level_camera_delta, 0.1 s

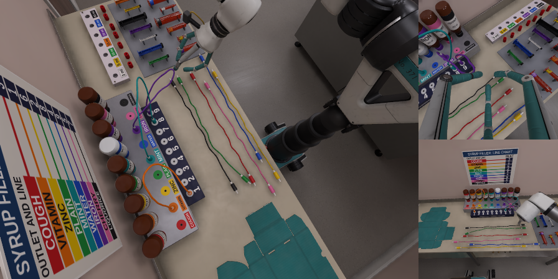R -63 605 436, -57 82 -1, 53 38 76, 32, tips 0 -22 200, 20 12 200, -19 11 200. Base. Camera 784, 6 96 26, 100 -7 0

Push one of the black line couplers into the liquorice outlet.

R519537517515502494501t500500500i500500500m499500500 B500500500
